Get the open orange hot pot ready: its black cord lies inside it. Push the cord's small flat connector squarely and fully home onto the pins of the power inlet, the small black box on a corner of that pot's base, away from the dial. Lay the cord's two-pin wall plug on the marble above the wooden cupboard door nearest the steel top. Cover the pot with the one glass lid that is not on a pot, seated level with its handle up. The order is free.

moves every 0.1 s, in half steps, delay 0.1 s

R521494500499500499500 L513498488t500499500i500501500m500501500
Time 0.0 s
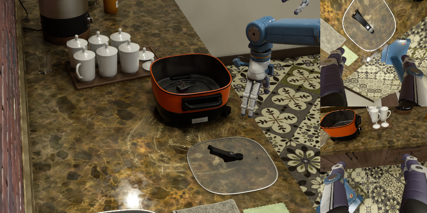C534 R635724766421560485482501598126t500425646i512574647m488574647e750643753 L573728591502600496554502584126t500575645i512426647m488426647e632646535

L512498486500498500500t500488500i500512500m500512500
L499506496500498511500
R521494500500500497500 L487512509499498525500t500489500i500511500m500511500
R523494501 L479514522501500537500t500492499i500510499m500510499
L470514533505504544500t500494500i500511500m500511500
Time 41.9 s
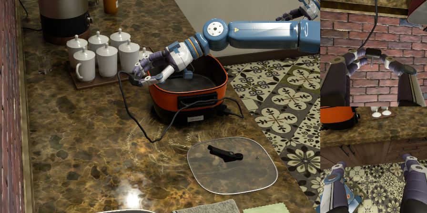C534 R635751766422561485482502598126t500425646i512574647m488574647e749669752 L485691563413542476526499404030t500523644i512474646m488478646e622662561

L505600582503518486500
L513604583502516485500
L522602580502514485500
L525602578502512485500
L525600578501512486500
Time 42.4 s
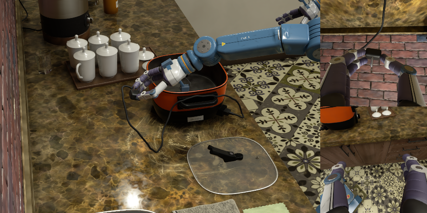C534 R635751766422561485482502598126t500425646i512574647m488574647e749669752 L484721589417555491510499401030t500523644i512474646m488478646e614667573

L526604579502512485500
L528604572502512485500
L530604562501514486500
L532608547501514483500
L536610530501512483500
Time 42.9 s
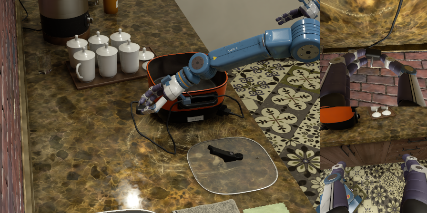C534 R635751766422561485482502598126t500425646i512574647m488574647e749669752 L487747607424565500499499400030t500523644i512474646m488478646e608673584

L535604511501512486500
L534594499502510487500
L531574493502508490500
L529550493500506494500t500484495i500519493m500513496
L523522493t500488497i500516495m500509497
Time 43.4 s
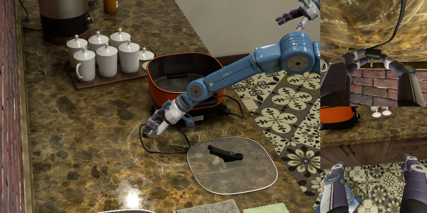C534 R635751766422561485482502598126t500425646i512574647m488574647e749669752 L492772611433574508489501401030t500523644i512474646m488478646e603685588

L519504494
Lt500487496i500515495
L517494495500498500500
hold
hold
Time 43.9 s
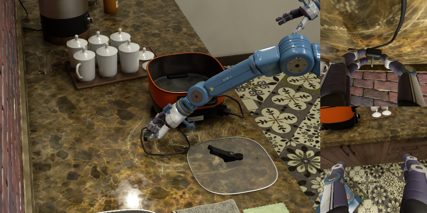C534 R635751766422561485482502598126t500425646i512574647m488574647e749669752 L492774611434574509488501401030t500524645i512475646m488479646e603687588

hold
hold
L516494496
hold
L516494496
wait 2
L517518495
L517540495
L514544495
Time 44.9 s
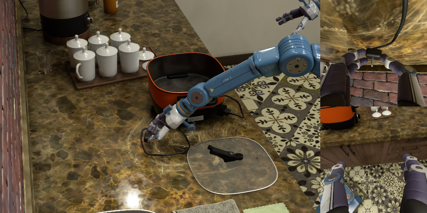C534 R635751766422561485482502598126t500425646i512574647m488574647e749669752 L493777611434574509488501401030t500524645i512475646m488479646e602688589

L514534495
L517522495
L519512497t500490497i500511497m500506499
Lt500496499i500504499m500502499
Lt500501500i500499500m500499500
